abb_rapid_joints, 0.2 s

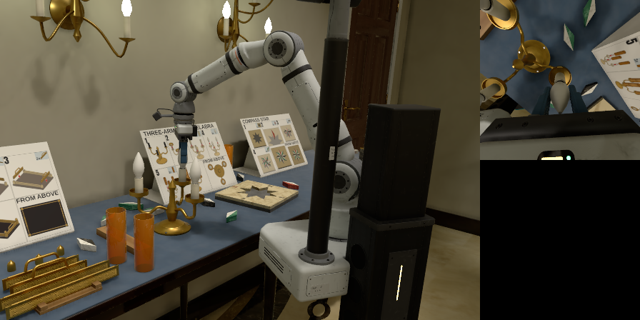R joints -43 26 93 -1 61 138, 465 371 994, 1 0 -100, 100 -9 1, 33. Torso joints 449. Base. Camera -933 681 1333, 91 -34 -23, -34 -94 4
MoveAbsJ [-42.8,25.7,93.4,-0.5,60.9,138.1], vmax, fine, tool0;
g_MoveTo 32.8;
Set_torso [449.3];
Set_base [0.0,0.0,0.0];

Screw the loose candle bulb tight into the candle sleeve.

MoveAbsJ [-43.0,25.7,93.4,-0.2,60.6,159.5], vmax, fine, tool0;
g_MoveTo 43.8;
